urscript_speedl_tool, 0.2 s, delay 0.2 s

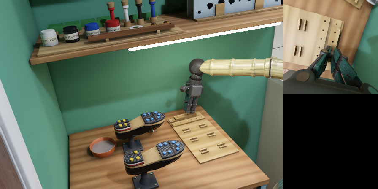R 182 734 1190, -19 98 -6, -26 1 97, 12. Base. Camera 792, -5 46 88, 100 10 0

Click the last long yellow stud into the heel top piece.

speedl(in_tool([0.009, -0.004, -0.043, 0.00, 0.00, 0.00]), a=5)
rq_move(255)
set_base([0.000, 0.000, 0.00])
